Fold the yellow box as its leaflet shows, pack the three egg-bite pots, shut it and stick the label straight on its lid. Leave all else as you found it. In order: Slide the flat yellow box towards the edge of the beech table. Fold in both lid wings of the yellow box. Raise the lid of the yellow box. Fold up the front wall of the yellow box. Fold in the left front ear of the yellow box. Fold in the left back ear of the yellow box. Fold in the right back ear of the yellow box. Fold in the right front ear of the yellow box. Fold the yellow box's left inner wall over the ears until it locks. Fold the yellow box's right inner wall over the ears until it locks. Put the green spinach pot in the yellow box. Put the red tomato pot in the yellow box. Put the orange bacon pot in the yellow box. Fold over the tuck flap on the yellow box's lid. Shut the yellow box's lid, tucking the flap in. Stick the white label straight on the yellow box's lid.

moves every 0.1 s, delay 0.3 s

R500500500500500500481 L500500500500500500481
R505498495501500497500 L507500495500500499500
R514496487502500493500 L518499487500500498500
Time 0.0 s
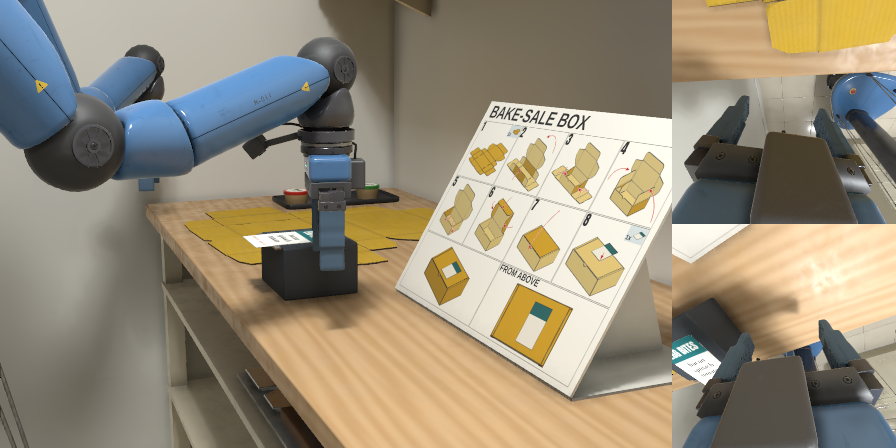C512 R495563509500600500511500401094e434521461 L407564661500600500511500401094e390523585

R523495478504499488500 L530499477500500497500
R529493471505499484500 L539499470500500496500
R533491468506499483500 L543499466499500495500
R533491468506499482500 L544499466499501495500
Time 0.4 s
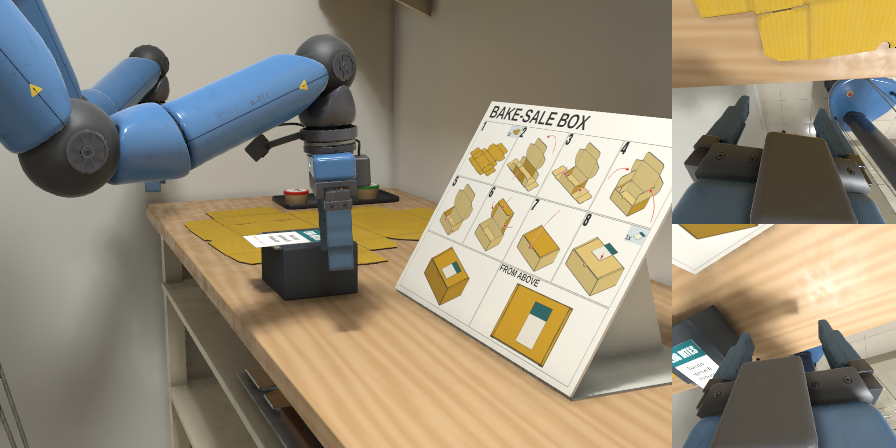C512 R499562505507600502511501401086e433522459 L412564657502600500511500401090e391524583

R529492472505499484500 L544500467499501495500
R521494479504500488500 L544500468499500495500
R513496488502500493500 L544500468500500495500
L544500468500500495500
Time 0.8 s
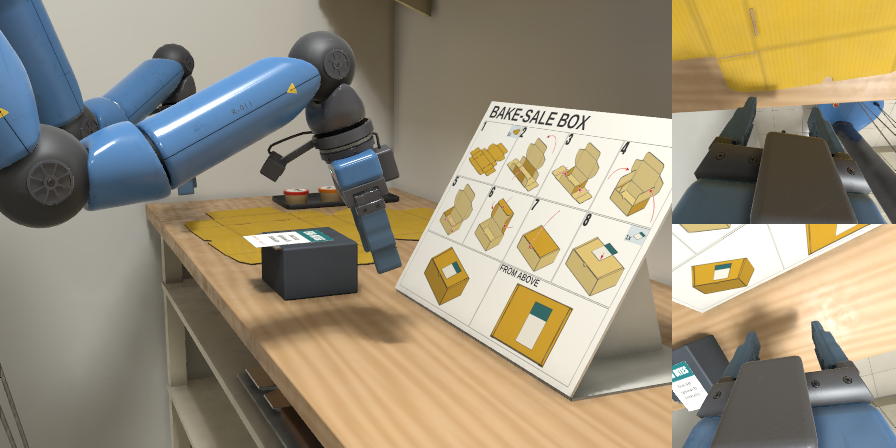C512 R513559491532594511514507401075e428528449 L431563642509600499510498401075e395528574

R501499500500500499500 L544499468499500494500
L544499467499500494500
L543499467499500495500
L543500467499501495500
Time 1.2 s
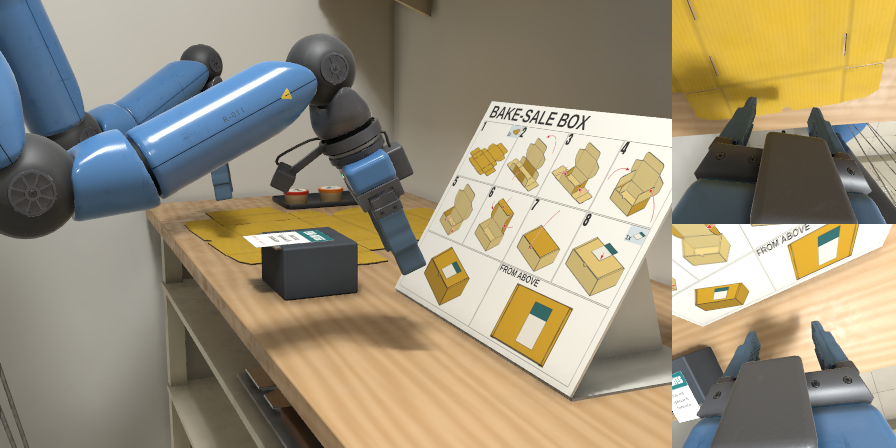C512 R518558487540591513515508401075e426530445 L450563628516599499510497401075e399531566

L544499468500501495500
L544499467500500495500
L544499467499500494500
L544499467499500494500
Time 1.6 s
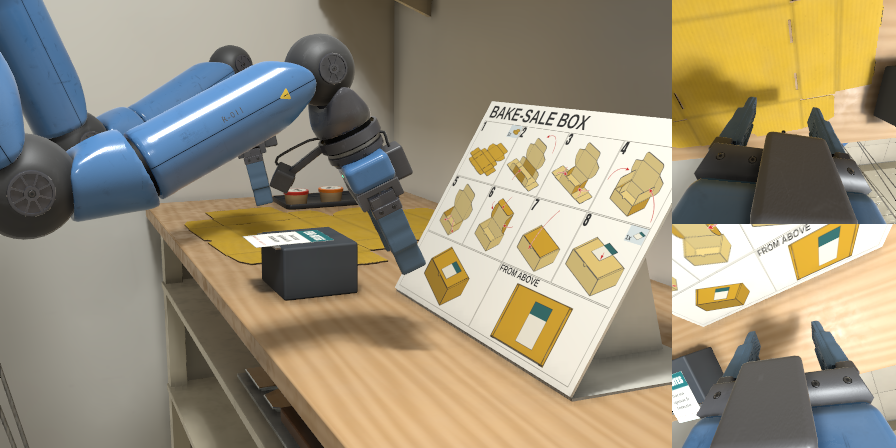C512 R518558487541590513515508401075e426530445 L469563613523597498509496401075e403532560

L544499468500500495500
L544499468500501495500
L544499468499501495500
L544499467499500495500
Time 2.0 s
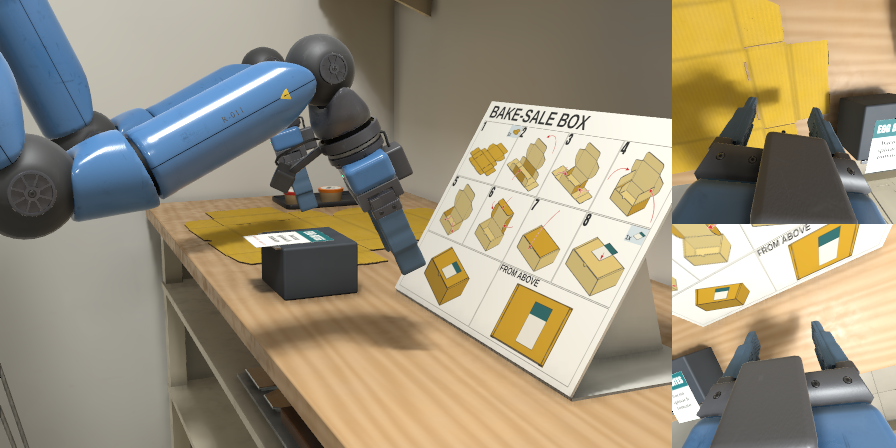C512 R518558487541590513515508401075e426530445 L489563598530595498509494401075e408531556

L543498467500500494500
L543498468500500494500
L538499472499500495500
L529499479
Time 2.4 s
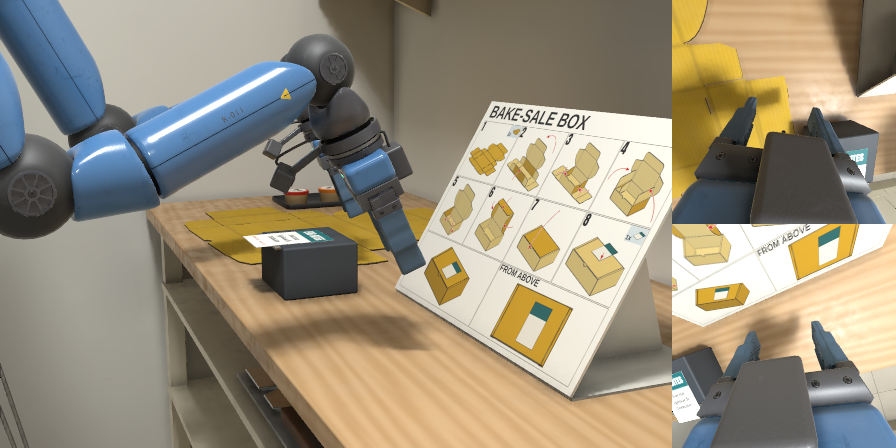C512 R518558487541590513515508401075e426530445 L508563584537593497508493401075e416529553

L517499488500500498500
L506499495
hold
hold
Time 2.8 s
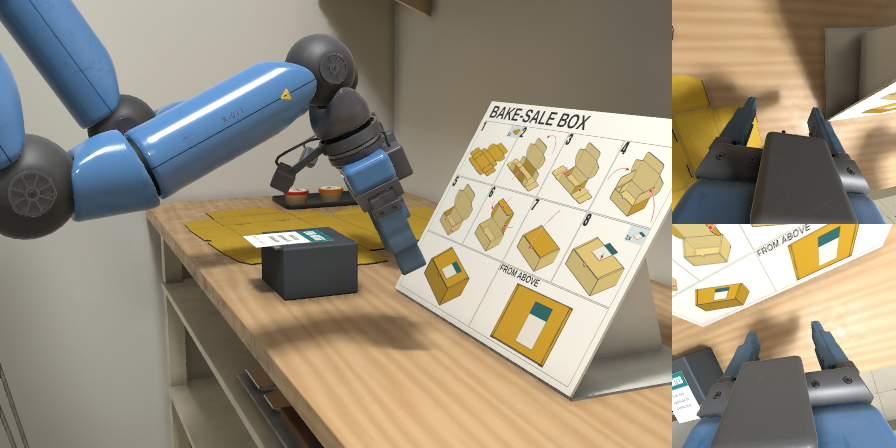C512 R518558487541590513515508401075e426530445 L523563572542591496508492401075e423526550

hold
hold
hold
B502506503
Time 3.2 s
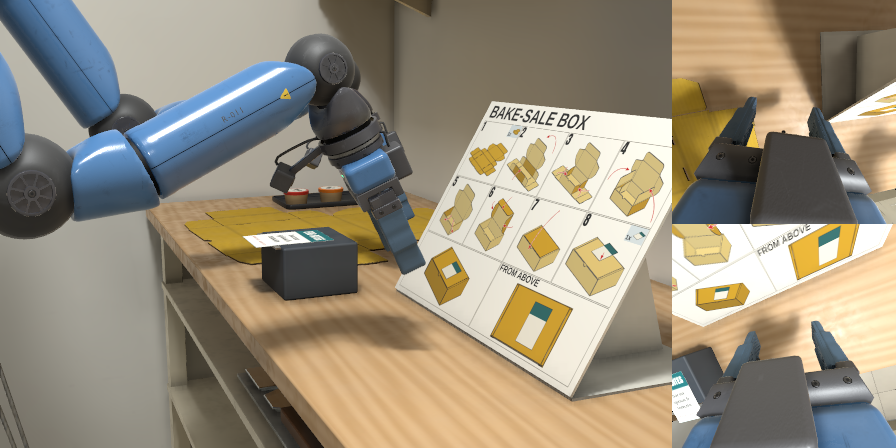C512 R518557487541590513515508401075e426530445 L523563572543590496508492401075e424526550

B504515507
B507525512
B509533517
B512542521
B514549524
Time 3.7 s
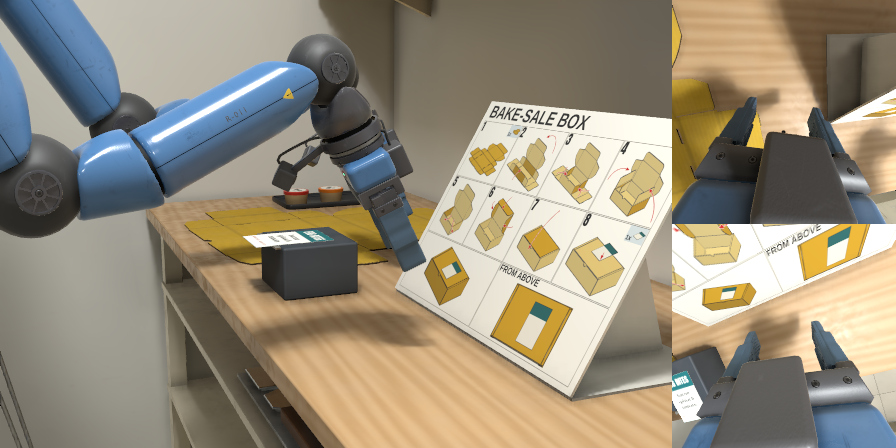C512 R518557492540590515516509402075e427530449 L523562577543590498509493401075e424526553

B515555527
L500500501 B516559529
B516562531
B517564532
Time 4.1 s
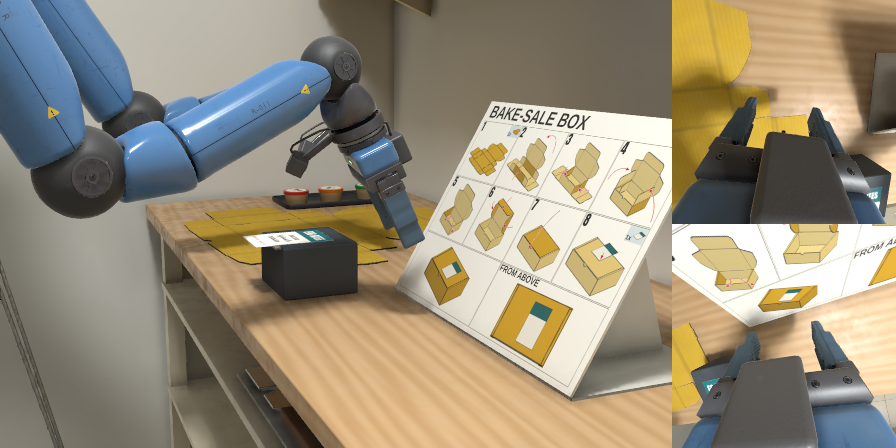C512 R520558523539590517523508403075e431530471 L519563608543590500516492402075e422526575

B517565532
B517564531
B516561530
B515557529
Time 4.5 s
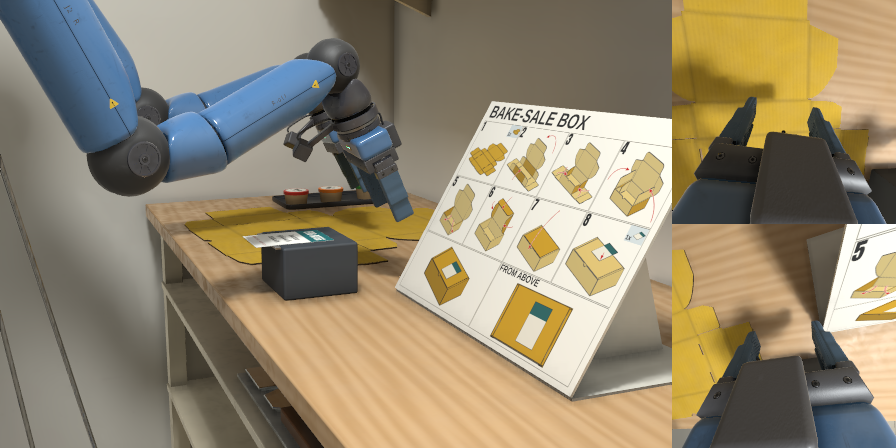C512 R519558567538590520532508406075e436530505 L510563651543590504525492404075e416525607

B514552526
B512545523
B510537519
B508529515
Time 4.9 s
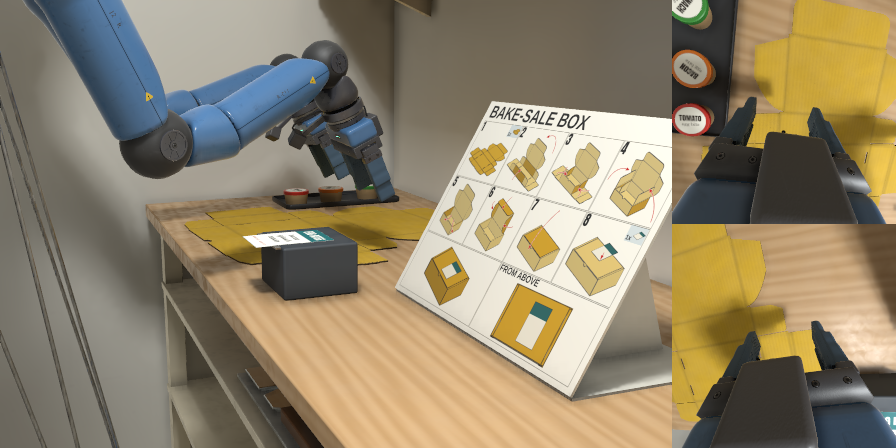C512 R514558608536590523540508409075e437530539 L497563691542590508534492406075e408525640

B506520510
B504510505
hold
hold
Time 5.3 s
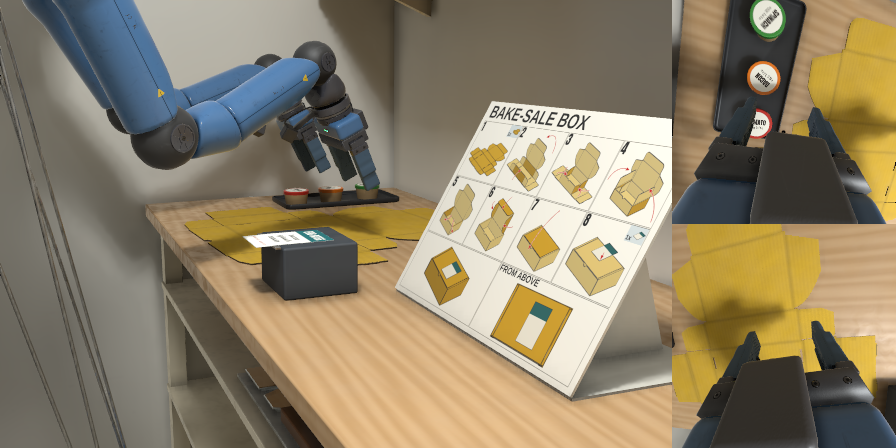C512 R509558632534590525545507411075e436530561 L488563714542590510539492408075e401525659

hold
hold
hold
hold
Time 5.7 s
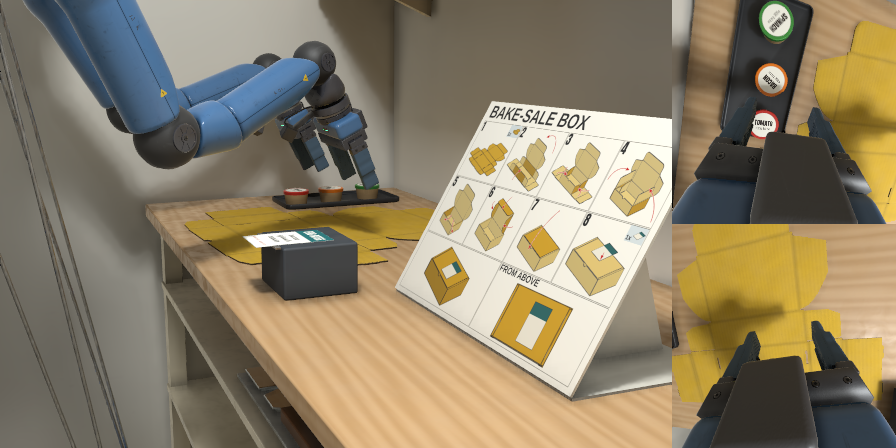C512 R509558632534590526546508411075e436530564 L487562715542590510539492408075e400525662

hold
hold
hold
hold
